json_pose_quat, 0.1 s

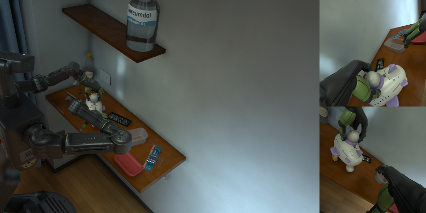R 372 -92 157, 2 4 -100, 100 -1 1, 96, tips 14 -26 114, 21 121 114, 4 121 116, -13 122 112, -28 117 92. L 493 75 182, 2 -3 -100, -83 56 -3, 44, tips 16 -17 124, 24 -78 126, 6 -74 124, -10 -43 56, -22 -42 50. Base. Camera -292 -1062 1271, 61 49 -62, 71 -70 14
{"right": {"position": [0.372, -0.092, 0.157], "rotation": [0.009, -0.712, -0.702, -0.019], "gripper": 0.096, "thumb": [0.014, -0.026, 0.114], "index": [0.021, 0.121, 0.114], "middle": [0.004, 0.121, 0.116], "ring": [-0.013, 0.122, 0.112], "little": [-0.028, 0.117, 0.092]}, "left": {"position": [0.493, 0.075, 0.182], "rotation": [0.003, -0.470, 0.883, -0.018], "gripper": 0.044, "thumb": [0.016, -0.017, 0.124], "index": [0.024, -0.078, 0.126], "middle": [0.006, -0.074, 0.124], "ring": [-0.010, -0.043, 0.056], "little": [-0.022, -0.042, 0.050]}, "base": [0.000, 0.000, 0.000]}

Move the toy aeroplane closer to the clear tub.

{"right": {"thumb": [0.015, -0.027, 0.114], "middle": [0.004, 0.122, 0.116], "little": [-0.029, 0.118, 0.091]}, "left": {"position": [0.485, 0.064, 0.170], "rotation": [0.000, -0.498, 0.867, -0.020], "gripper": 0.029, "thumb": [0.020, -0.056, 0.111], "index": [0.021, -0.053, 0.119], "middle": [0.006, -0.060, 0.120], "little": [-0.021, -0.042, 0.050]}}
